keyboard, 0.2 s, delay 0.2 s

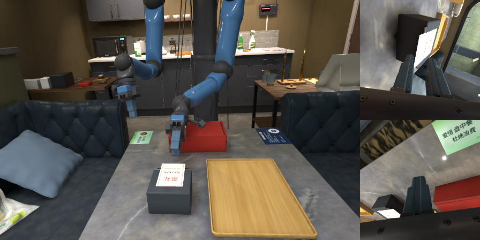R -216 322 888, 12 94 -33, 41 25 88, 0. L -34 373 661, -12 42 -90, -4 -91 -42, 24. Base. Camera 1226, -2 37 93, 100 5 0

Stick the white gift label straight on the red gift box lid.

L> a1 f10 s14 k4
